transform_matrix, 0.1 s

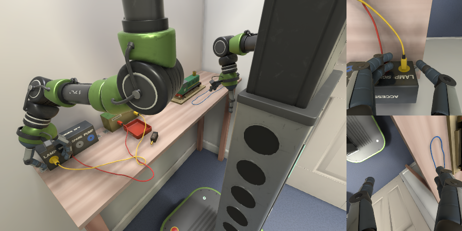R 178 -242 84, 28 -17 -94, 89 -32 32, 126, tips 0 -75 146, 12 74 147, -12 74 147. L 385 426 51, 5 1 -100, -4 100 1, 48, tips 0 34 145, 12 -32 147, -12 -31 146. Base. Camera -183 396 464, 62 -56 -55, -69 -72 -5
right matrix: 0.355 0.891 0.281 0.178 0.933 -0.318 -0.170 -0.242 -0.062 0.323 -0.944 0.084; gripper: 0.126; thumb: 0.000 -0.075 0.146; index: 0.012 0.074 0.147; middle: -0.012 0.074 0.147
left matrix: -0.998 -0.037 0.047 0.385 -0.036 0.999 0.009 0.426 -0.048 0.007 -0.999 0.051; gripper: 0.048; thumb: 0.000 0.034 0.145; index: 0.012 -0.032 0.147; middle: -0.012 -0.031 0.146
base: 0.000 0.000 0.000

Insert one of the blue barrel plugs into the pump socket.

right matrix: 0.355 0.891 0.283 0.177 0.933 -0.318 -0.170 -0.242 -0.062 0.324 -0.944 0.084
left matrix: -0.991 0.015 0.137 0.374 0.021 0.999 0.044 0.402 -0.136 0.046 -0.990 0.071; gripper: 0.051; index: 0.012 -0.034 0.147; middle: -0.012 -0.035 0.147
